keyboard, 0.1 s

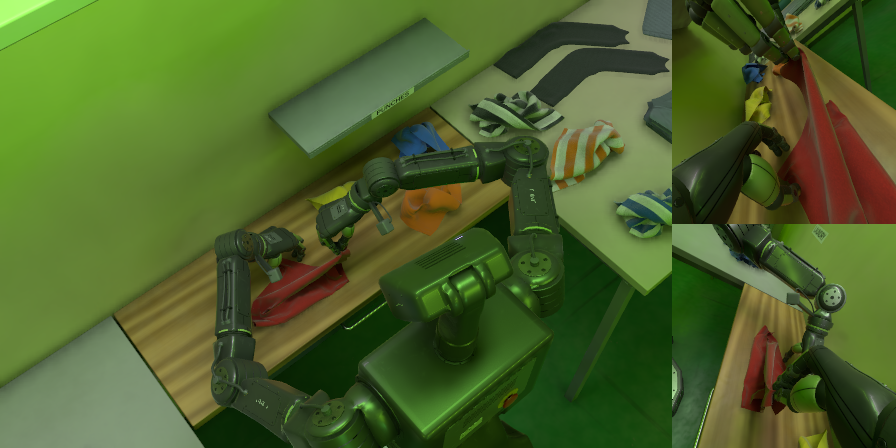R -71 1495 930, 1 100 -1, -97 0 -23, 0, tips 15 41 125, 23 50 125, 6 46 125, -11 43 56, -22 42 51. L -194 1602 953, 2 100 2, -70 3 -71, 48, tips 15 -15 124, 24 -78 126, 6 -79 125, -10 -40 66, -21 -39 59. Base. Camera 2433, -4 83 55, 100 5 0

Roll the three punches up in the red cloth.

L> f4 s2 e1 x1
